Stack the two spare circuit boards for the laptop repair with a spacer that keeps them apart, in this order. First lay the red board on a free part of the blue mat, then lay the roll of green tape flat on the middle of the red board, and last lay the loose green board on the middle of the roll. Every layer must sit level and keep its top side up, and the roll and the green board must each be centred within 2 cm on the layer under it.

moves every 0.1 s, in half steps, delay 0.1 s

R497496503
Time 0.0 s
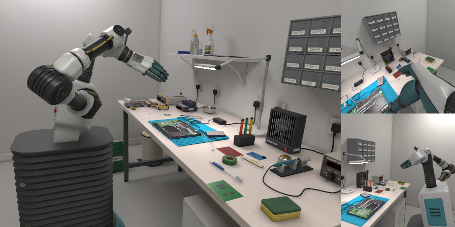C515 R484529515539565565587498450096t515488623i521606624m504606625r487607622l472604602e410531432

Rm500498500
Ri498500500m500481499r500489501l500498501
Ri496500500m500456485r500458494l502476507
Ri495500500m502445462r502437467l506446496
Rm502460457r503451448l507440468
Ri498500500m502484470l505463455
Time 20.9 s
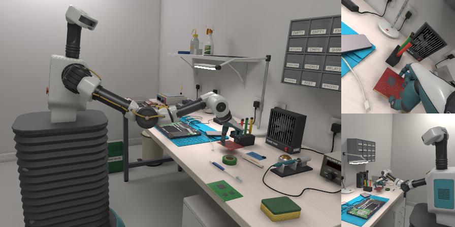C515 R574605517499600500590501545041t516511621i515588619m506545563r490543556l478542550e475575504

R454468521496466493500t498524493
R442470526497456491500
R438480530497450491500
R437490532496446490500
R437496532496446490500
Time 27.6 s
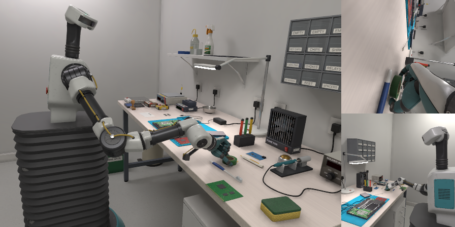C515 R568615489578562493509500600040t515508617i515584616m506544574r490540566l478539560e451587460

Rt500504499i500497501
Rt500506502i501494502m500500498r500501498l501500498
Rt500510503i501489502m500500497r500500497
Rm500500497r500500497l501500497
R497492500t500511498i501489497m500500497r500500497
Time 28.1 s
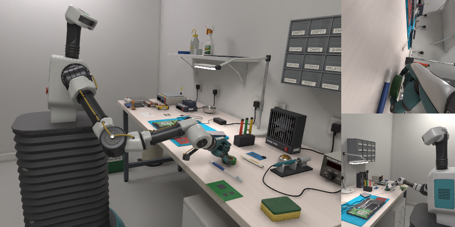C515 R568615489578562493509500600037t515511616i515582616m506544571r490540564l479539558e451587460

R497488500m500500497r500500497l501500497
R496478501m500500497r500500497
R497466503m500500497r500500497l500500498
R499456501m500500497r500501497l500500498
R499452501
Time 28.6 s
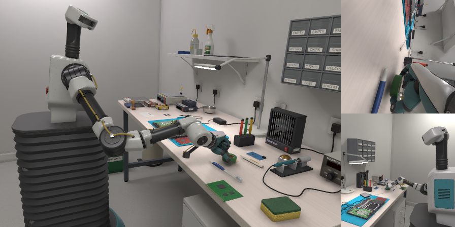C515 R568610489578562493509500600036t515511615i515581615m506544567r490540559l479539554e451585459

R496462501t501510499m500500497r500501498l500501498
R496478501
hold
Rm500501499r499501499l500501499
hold
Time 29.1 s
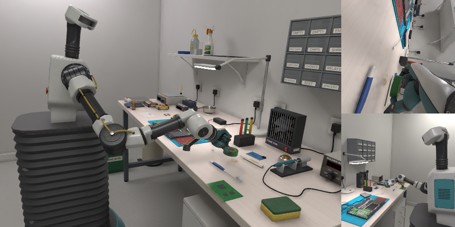C515 R568605489578562493509500600036t515511615i515581615m506545563r490542557l478541551e451583457

R496494504
R488484514500494500500r500502499l500501500
R476472527500486500500
R462462544500476500500
R450464560500466500500
R439476573500458500500
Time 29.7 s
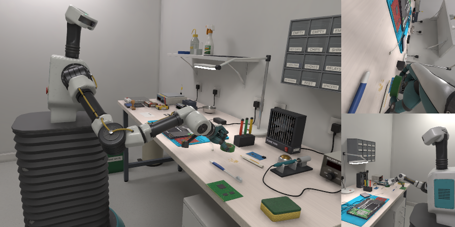C515 R563600496579562503497500600037t515511615i515581615m506545563r490543556l478542551e450581454

R436490578500452500500
R435498583500450500500
R436498584500448500500
R435498585501448501500
R438498583501450501500
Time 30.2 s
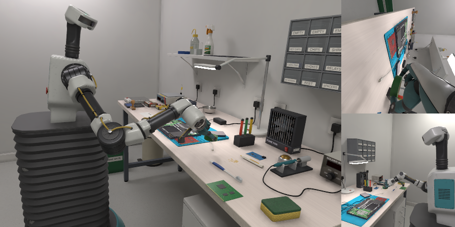C515 R547598517571562535456501590037t515511615i515581615m506545563r490543556l478542551e452583457

R436498584500450500500
R438498583500450500500
R439504581500450500500
R443514574500454500500
R458532555500466500500
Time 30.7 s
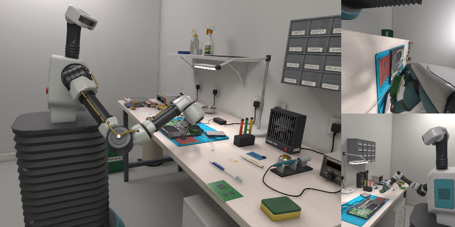C515 R530600539549561562422500562037t515511615i515581615m506545563r490543556l478542551e456591473

R475548534501480501500
R488550514
R494540503499498501500
R497528500
R499518501
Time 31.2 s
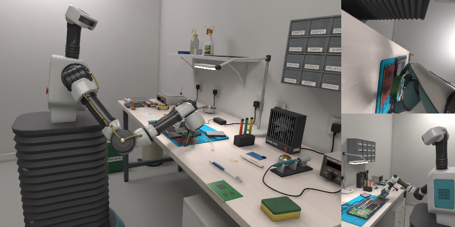C515 R526611545540562568414500551037t515511615i515581615m506545563r490543556l478542551e455595479

R499508501
hold
hold
Rt500508499i501493499
Rt500503500i500498500
